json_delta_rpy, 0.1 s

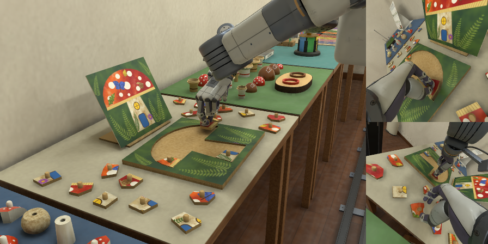R 556 -252 58, 0 0 -100, -24 97 0, 33, tips 14 23 124, 24 71 125, 6 70 126, -10 40 66, -21 40 59. L 510 -53 45, 0 0 -100, -25 -97 0, 3, tips 15 -35 124, 24 -51 126, 7 -56 126, -10 -41 61, -22 -40 55. Base. Camera -39 885 483, 52 -76 -38, -83 -56 -2

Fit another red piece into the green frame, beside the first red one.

{"right": {"position": {"x": 0.2, "y": 0.0, "z": -7.3}, "grip": 0.24}, "left": {"position": {"x": 0.3, "y": 0.2, "z": -2.5}, "rotation": {"roll": 0.2, "pitch": 0.0, "yaw": 0.0}, "grip": 0.01}}
